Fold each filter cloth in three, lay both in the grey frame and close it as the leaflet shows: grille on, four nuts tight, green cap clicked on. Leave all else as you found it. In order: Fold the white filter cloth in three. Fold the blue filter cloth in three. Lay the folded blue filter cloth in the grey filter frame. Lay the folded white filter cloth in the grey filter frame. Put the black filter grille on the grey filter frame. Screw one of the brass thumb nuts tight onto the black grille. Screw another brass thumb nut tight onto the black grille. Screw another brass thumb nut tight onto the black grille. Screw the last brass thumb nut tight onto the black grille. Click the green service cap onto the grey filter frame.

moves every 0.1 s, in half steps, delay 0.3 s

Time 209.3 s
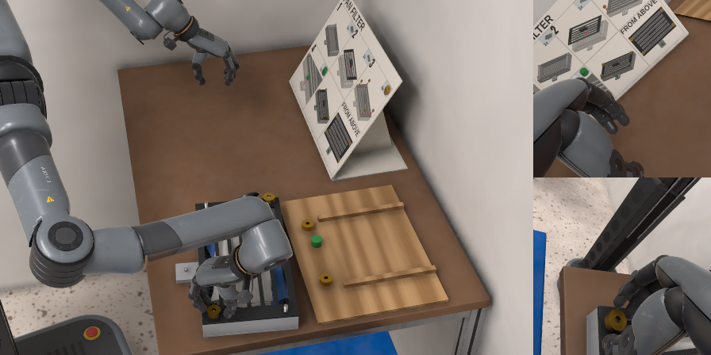C541 R469805506501600500409500542033t517522623i526571624m506571625r487541567e413732473 L462786669499600500401499489046t517484624i526422625m506422625r485422621e361711709

R499504498500506500500t500503500i500499500
R500502500500516500500t500503500i500502500
R500500500500532500500t500503500
R498500501500548500500t499504500e475490487
R497500502500574500500
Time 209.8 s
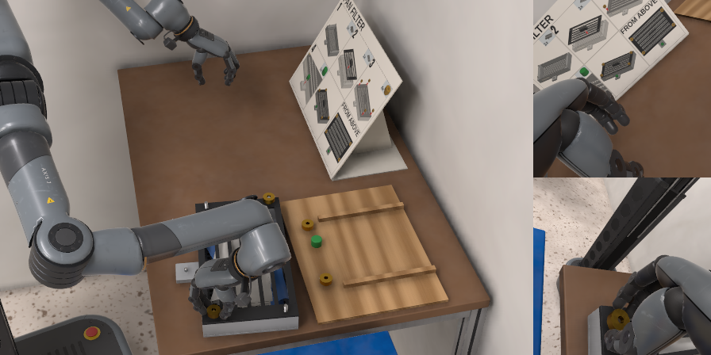C541 R468808506500600500410500543024t517528623i525568624m506568624r487541567e413733473 L462786669499600500401499489046t517484624i526422625m506422625r485422621e361711709

R497498502500594500500t500502499i500499500m500498499
R497500502500602500500t502513496i500494499m500493498r500500498
R497500502502604499500t504525491i499488497m500488496r500500497
R495498503502604499500t505533486i499485496m500486495r500500497
R494498506502606499500m500491496r500500497
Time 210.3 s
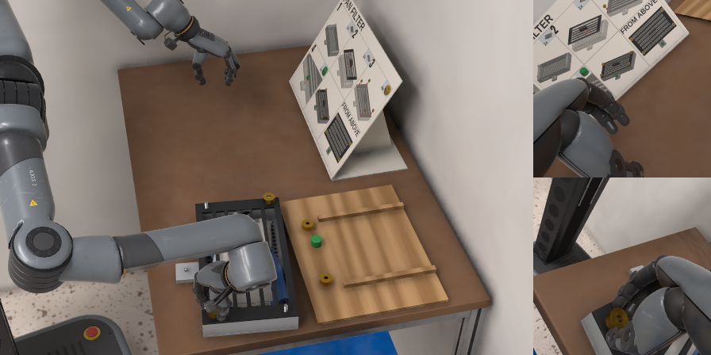C541 R468808507500600499447501585024t515529624i526570624m506568624r487541567e403731469 L462786669499600500401499489046t517484624i526422625m506422625r485422621e361711709

R495498508502604499500t507532486i499484495m500490496r500500497e411482494
R495498508500600500500r500500497e425476497
R496498509502594499500t509531486r500500497e432490504
R497496511502586499500e430530520
R498494513502584499500t510531486r500501497e422580546
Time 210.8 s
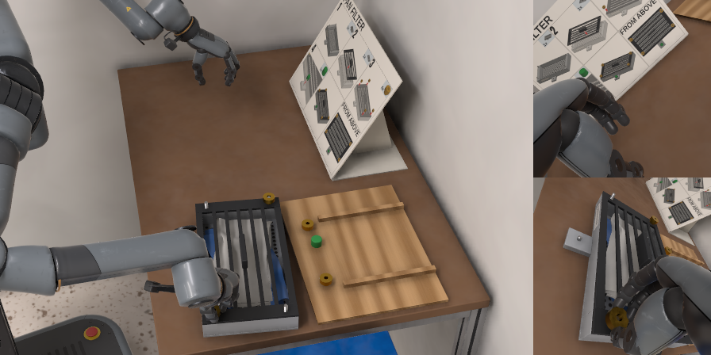C541 R468808505500600499540501592014t512533622i525567624m506561622r487541562e379729466 L462786669499600500401499489046t517484624i526422625m506422625r485422621e361711709

R501494513501588497500
R503494512500590496500
R506492513500596496500t509532486r500501499
R507492512501602497500 L500502504
R507492512499606498500
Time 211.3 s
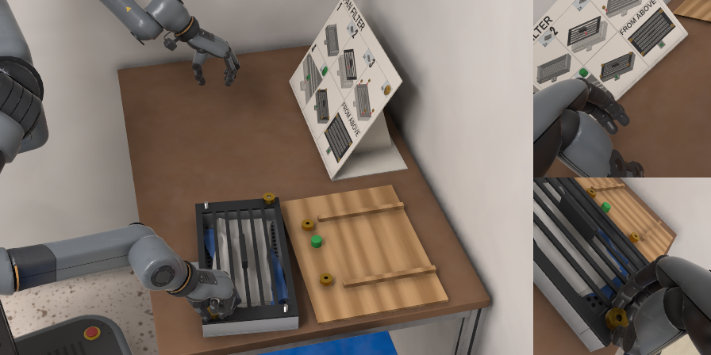C541 R467808505499600500595501531014t513533623i525566624m506560622r487541558e360741474 L462786669499600500401499489046t517484624i526422625m506422625r485422621e361711709

R505492508499604498500e541586608
R504492507500604500500e561562575
R504492507500606500500e581548551
R505494504499606498500e591540545
R506492501499602498500t509530486i498482494
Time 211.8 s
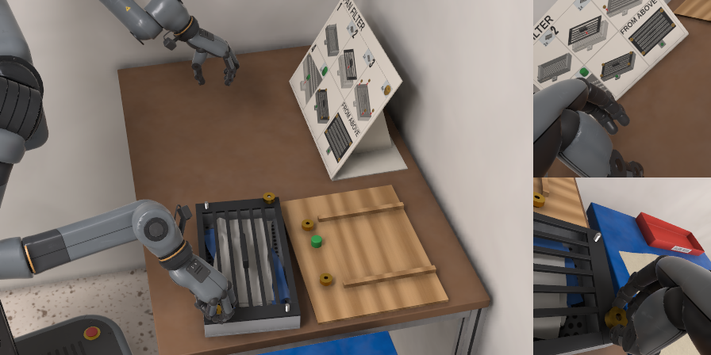C541 R466809506500600500581500441014t514534623i525567624m506561623r486542557e358770504 L461786669499600500401499489046t517484624i526422625m506422625r485422621e361711709

R506492501498596501500
R504490495498590501500e585526619 L502500499
R500492496500564500500t507530486m500493497e561514617
R494494499498530501500t506531486i498481494m500496498e529502566
hold
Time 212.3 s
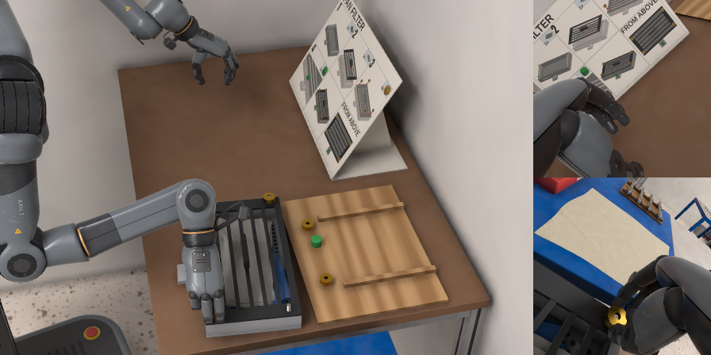C541 R467809508500600501499501400013t516534623i525568624m506559622r486542557e379781522 L461786670499600500401499489046t517484624i526422625m506422625r485422621e360711709

L495496496
Rt504529487i498481494m500498499
R496492498500496500500t502515495i499491498m500499500
R496490498500490500500t501500500i500501500m500501500
R496486498500472500500t500499500
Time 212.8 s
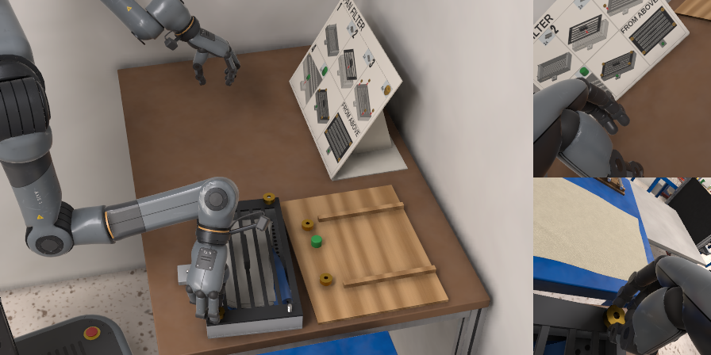C541 R467808508500600500471500404012t517534623i525568625m506557621r486542557e387782537 L462786669499600500401499489046t517484624i526422625m506422625r485422621e361711709

R499484498500450500500t500499500i500502500m500502500 L496498500
R500486500500424500500t500499499i500502500m500503500e435494441
R501488502500402500500t500497500i500504500m500504501e414480407
R501492502500390500500t500491500i501506500m500509502r500499505e405464396
R500496504500384500500i500503500m500510503r500498506e408450397 L500500500
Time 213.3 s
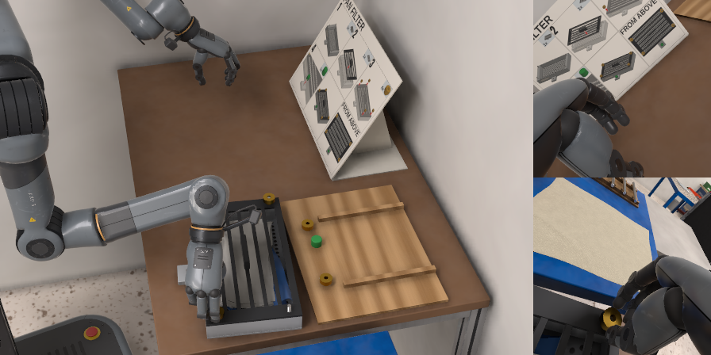C541 R467806507500600500491500400016t517532623i526570625m506558621r486542557e382782533 L462786669499600500401499489046t517484624i526422625m506422625r485422621e361711709

R499498506500382500500i500501500m500508502r500498507 L498500501
R499500506502384499500i500497500r500499505
R499500503502386499500i500497500m500502500r500500504e458410383
R500500500502386499500 L502500499
R498500501502390499500
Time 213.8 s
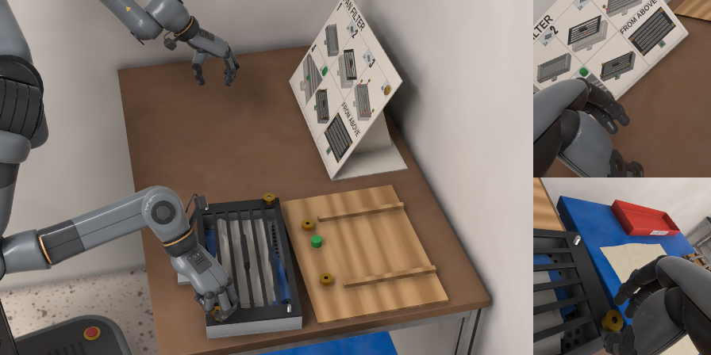C541 R467805507499600499579500439032t517523623i526575625m506569624r487540563e360772507 L461786669499600500401499489046t517484624i526422625m506422625r485422621e361711709

R498500501502398499500i500499500
R497502499503404501500e561380408
R499502498503408501500e575404435
R502500499503408501500e577442461
R503498501503402501500
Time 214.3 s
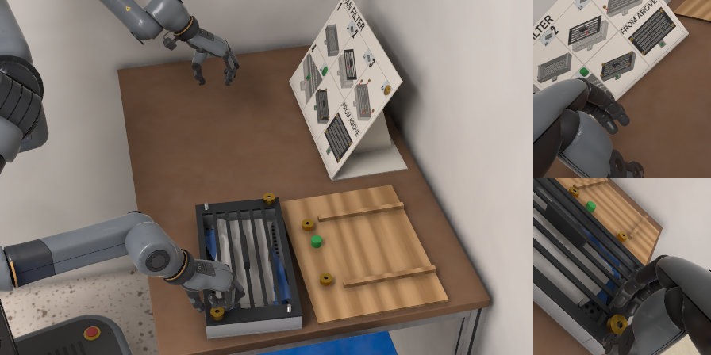C541 R467805507500600499593501536033t517523623i526572625m506571624r487540567e359744476 L461786669499600500401499489046t517484624i526422625m506422625r485422621e361711709

R503498501503392501500
R502498499500386500500
R502498499500386500500
R502498499501386502500
R502498499501384502500
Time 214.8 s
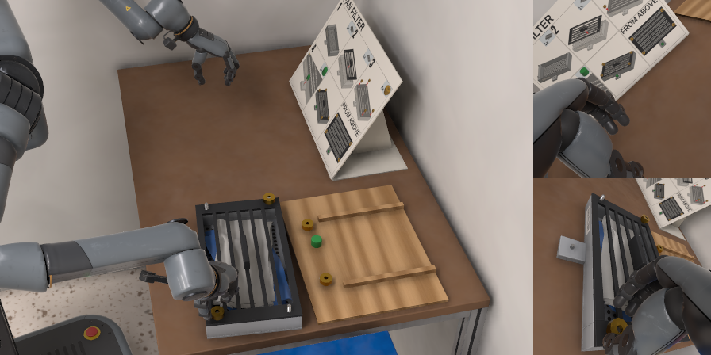C541 R467805507500600499529500596032t517523623i526571625m506571624r487540567e381731466 L461786669499600500401499489046t517484624i526422625m506422625r485422621e361711709

R502500496499384503500e599488523
R502504496498388501500
R501504497498420501500
R499500498499466503500
R499498498
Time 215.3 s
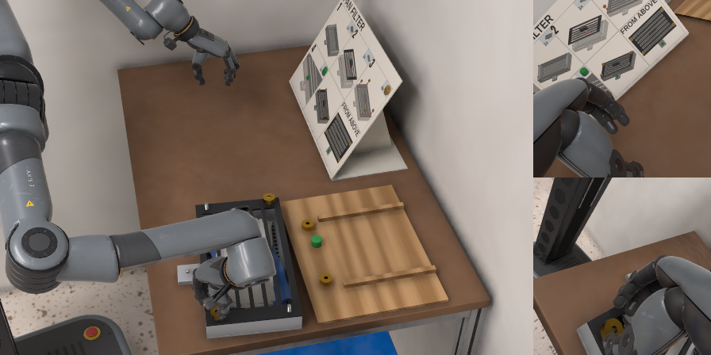C541 R468805507501600500430500571032t517523623i526571625m506571624r487540567e407730470 L462786669499600500401499489046t517484624i526422625m506422625r485422621e361711709

R499500498500500500500
Ri500499500
R504504500t499503500i500495500m500496500
R509510499
R510510496t500503500i500495500m500496500
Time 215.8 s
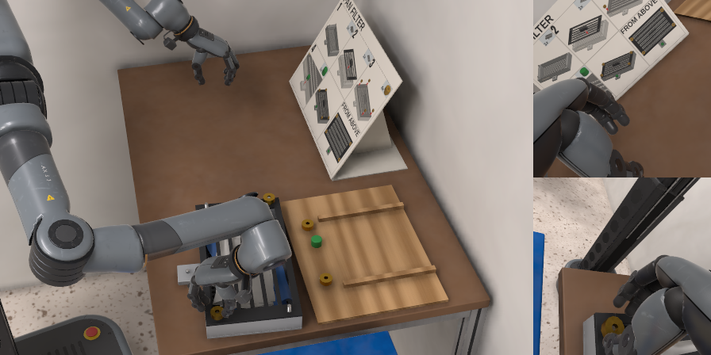C541 R468806506500600500409500542032t517523623i526571625m506571624r487540567e413731473 L461786669499600500401499489046t517484624i526422625m506422625r485422621e361711709

R505508497t500503500i500495500m500496500
R503504498500504500500i500495500m500496500
R502500499500510500500t500503501i500500499m500496501
R500500500499526498500t500503500i500500499m500501500
R501500502499544498500t500504500
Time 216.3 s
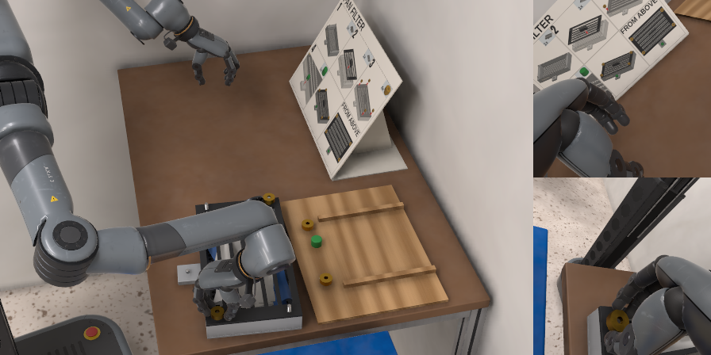C541 R470808506500600500409500542024t517526623i525566625m506566624r487540567e415732474 L462786669499600500401499489046t517484624i526422625m506422625r485422621e361711709

R500500500500566500500t501507498i500495499m500494498e463490483
R498500501500588500500t502518494i499489497m500488496r500500497
R497500502500600500500t502519494i499488497
R498500504502604499500t502522493i499487497m500490496r500500497
R498498504502604499500t503526491i499486496m500489496r500500497
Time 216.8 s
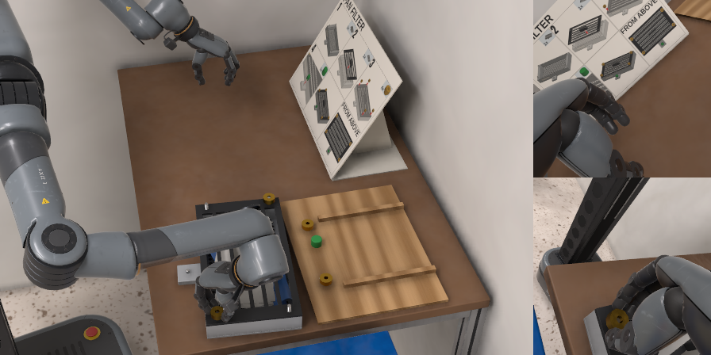C541 R470808506500600500428500570020t517529623i525566624m506565624r487540567e410731471 L462786669499600500401499489046t517484624i526422625m506422625r485422621e361711709

R498498504500604500500t504529488i499486495m500488495r500500497e408484484
R499500506500602500500t505533486i499484494m500486494r500500497
R499500506500598500500t506533486m500486493r500500497
R497498507501584497500e429500504
R497498507501566497500r500501497e436520511
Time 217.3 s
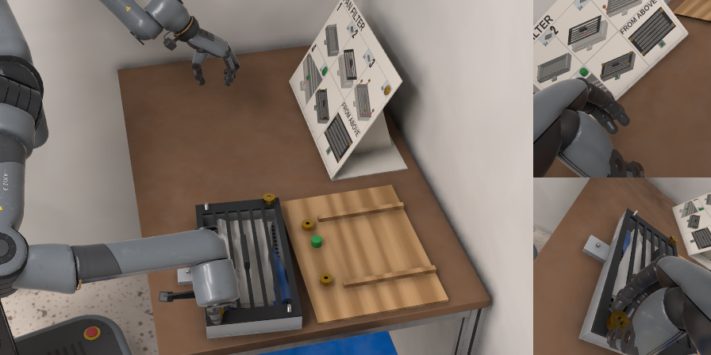C541 R469808505499600499516501599017t515530623i525563624m506562624r487540562e388729466 L462786669499600500401499489046t517484624i526422625m506422625r485422621e361711709

R497498507502556499500
R498496508500552500500
R498496508499560498500t508532486r500501499
R500496507499576498500e436608571
R500494507499588498500
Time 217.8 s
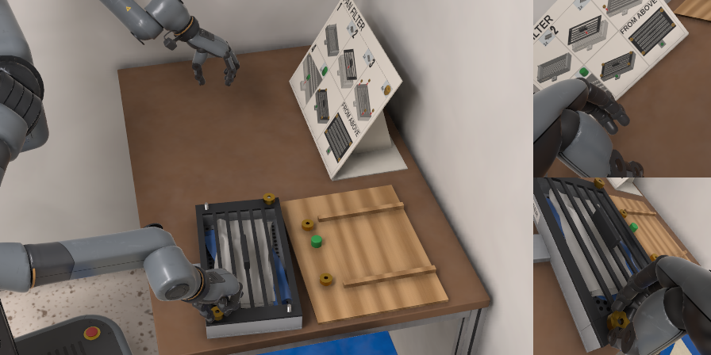C541 R469808505500600500578500562016t515530623i525563624m506562624r487541557e370730467 L462786669499600500401499489046t517484624i526422625m506422625r485422621e361711709

R500494507499596498500
R501494509500602500500
R500494507500606500500
R500494507498604501500e542582606
R500494507498604501500e563564583
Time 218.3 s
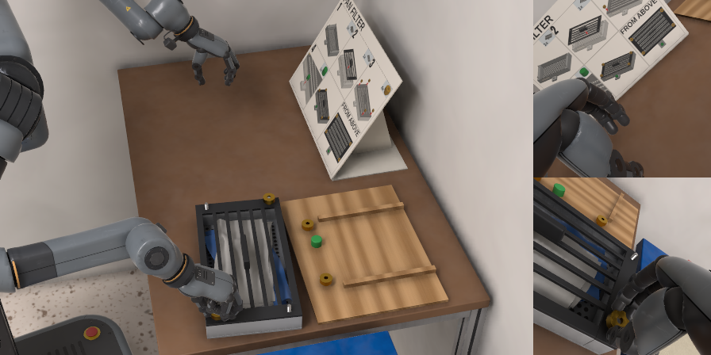C541 R468808505500600500600500494016t517531623i525564624m506562624r486542556e356756486 L462786669499600500401499489046t517484624i526422625m506422625r485422621e361711709

R500494507498604501500e579550559
R499494506498604501500e590538543
R499494506499602503500e594532552
R498492504499594503500
R498490501500588500500e581526626
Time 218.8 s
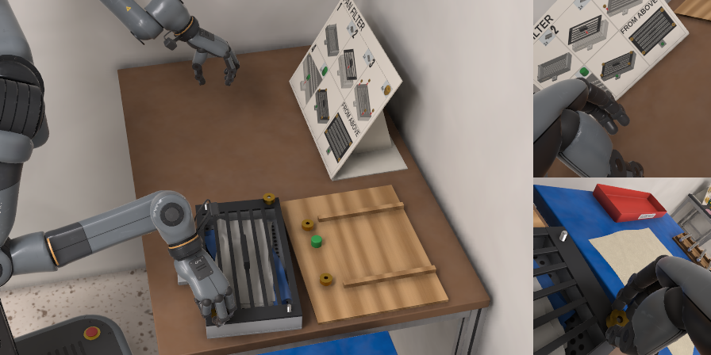C541 R468809506501600501551500414016t518531623i525565625m506562624r486542556e367776511 L462786669499600500401499489046t517484624i526422625m506422625r485422621e361711709

R497492502498558501500t503531486i498481493r500501500e557516622
R496494505499524503500e527502559
hold
R497492502
Rt503527489i499484494m500488494
